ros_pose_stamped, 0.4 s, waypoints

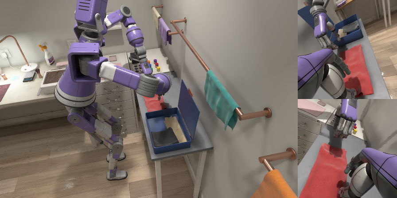R 421 -44 822, -11 0 -99, 25 97 -3, 36, tips 15 21 125, 21 72 126, 4 72 126, -12 73 122. L 355 145 827, -7 0 -100, -35 94 2, 37, tips 15 -21 124, 21 -72 125, 4 -73 125, -12 -73 122. Base. Camera 232 -1134 1757, 8 75 -65, 99 -16 -6
right_pose: {position: {x: 0.4214, y: -0.0439, z: 0.8225}, orientation: {x: -0.126, y: -0.991, z: 0.007, w: 0.052}}
right_gripper: {position: 0.0360}
right_thumb: {thumb_x: 0.0151, thumb_y: 0.0213, thumb_z: 0.1245}
right_index: {index_x: 0.0209, index_y: 0.0725, index_z: 0.1258}
right_middle: {middle_x: 0.0037, middle_y: 0.0723, middle_z: 0.1257}
right_ring: {ring_x: -0.0124, ring_y: 0.0729, ring_z: 0.1216}
left_pose: {position: {x: 0.3545, y: 0.1455, z: 0.8272}, orientation: {x: 0.179, y: -0.983, z: -0.005, w: 0.035}}
left_gripper: {position: 0.0365}
left_thumb: {thumb_x: 0.0152, thumb_y: -0.0209, thumb_z: 0.1240}
left_index: {index_x: 0.0208, index_y: -0.0723, index_z: 0.1254}
left_middle: {middle_x: 0.0042, middle_y: -0.0725, middle_z: 0.1250}
left_ring: {ring_x: -0.0123, ring_y: -0.0728, ring_z: 0.1216}
base: {forward: 0.0000, left: 0.0000, turn_left: 0.000}

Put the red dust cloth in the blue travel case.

right_pose: {position: {x: 0.4312, y: 0.0312, z: 0.7697}, orientation: {x: 0.047, y: -0.998, z: -0.003, w: 0.045}}
right_gripper: {position: 0.0364}
right_thumb: {thumb_x: 0.0150, thumb_y: 0.0210, thumb_z: 0.1247}
right_middle: {middle_x: 0.0039, middle_y: 0.0716, middle_z: 0.1256}
right_ring: {ring_x: -0.0124, ring_y: 0.0731, ring_z: 0.1216}
left_pose: {position: {x: 0.3502, y: 0.0452, z: 0.7692}, orientation: {x: 0.052, y: -0.999, z: -0.001, w: -0.014}}
left_ring: {ring_x: -0.0125, ring_y: -0.0723, ring_z: 0.1221}
base: {forward: 0.0000, left: -0.0002, turn_left: 0.000}
